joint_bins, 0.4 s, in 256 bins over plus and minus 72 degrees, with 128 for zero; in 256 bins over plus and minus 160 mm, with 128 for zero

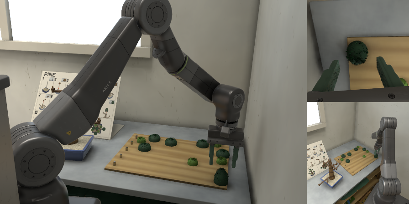R joints 52 51 73 0 56 -45, 359 -494 85, 0 0 -100, 14 99 0, 62. Torso joints 465. Base. Camera -518 -308 555, 95 5 -29, 6 -100 2

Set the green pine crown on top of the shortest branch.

128 128 128 128 128 128 143 128 128 128 128
